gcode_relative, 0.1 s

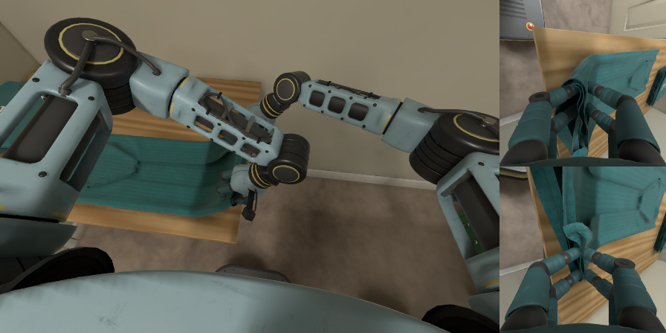R 520 93 908, 0 57 -82, 0 82 57, 0, tips 19 -10 129, 19 6 128, -19 8 129, -19 -8 129. L 324 93 907, 1 57 -82, 0 82 57, 1, tips 18 10 129, 19 -7 128, -19 -8 129, -19 8 129. Base. Head 8 58. Camera 123 9 1374, 52 7 -85, 14 -99 0

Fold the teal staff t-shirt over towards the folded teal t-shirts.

T1 G91 G1 X-0.4 Y7.3 Z11.7 A-0.4 B0.1 C0.0 S0.0
T2 G91 G1 X-0.6 Y7.3 Z11.3 A-0.5 B0.2 C0.0 S0.0
